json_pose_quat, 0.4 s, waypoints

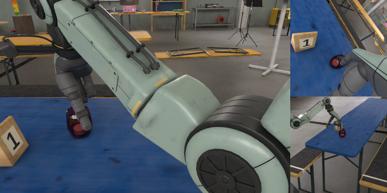R 518 450 868, -14 -20 -97, 91 36 -20, 82, tips 19 -13 147, 20 124 149, 8 52 90, -13 49 80. Camera 61 302 1116, 91 0 -41, -1 -100 -2
{"arm": {"position": [0.518, 0.450, 0.868], "rotation": [0.001, -0.550, -0.826, 0.123], "gripper": 0.082, "thumb": [0.019, -0.013, 0.147], "index": [0.020, 0.124, 0.149], "middle": [0.008, 0.052, 0.090], "ring": [-0.013, 0.049, 0.080]}}

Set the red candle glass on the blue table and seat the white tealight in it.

{"arm": {"position": [0.502, 0.438, 0.932], "rotation": [0.001, -0.550, -0.826, 0.125], "index": [0.020, 0.125, 0.149], "middle": [0.008, 0.052, 0.089]}}
